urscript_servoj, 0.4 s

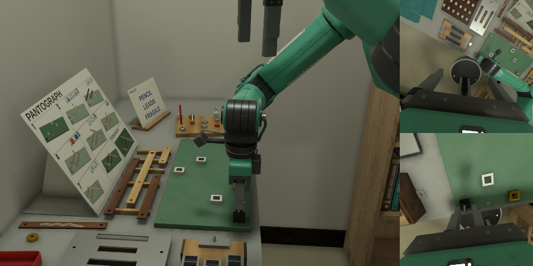R joints 39 23 -64 107 -134 103 -94, 466 -57 847, -1 -1 -100, -31 -95 1, 27. L joints 91 26 -65 108 100 -114 85, 493 75 1237, 0 0 -100, 0 -100 0, 110. Torso joints 718. Base. Camera 723 698 1361, -20 -90 -40, -98 21 0
servoj([0.6795, 0.3956, -1.1134, 1.8648, -2.3462, 1.7981, -1.6401]) # right
rq_move(193) # right
servoj([1.5941, 0.4507, -1.1342, 1.8894, 1.7395, -1.9875, 1.4787]) # left
rq_move(0) # left
set_torso([0.718])
set_base([0.000, 0.000, 0.0000])

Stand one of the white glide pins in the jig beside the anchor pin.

servoj([0.6737, 0.5641, -0.9878, 2.0036, -2.2449, 1.8530, -1.5086]) # right
set_base([0.000, 0.000, 0.0004])
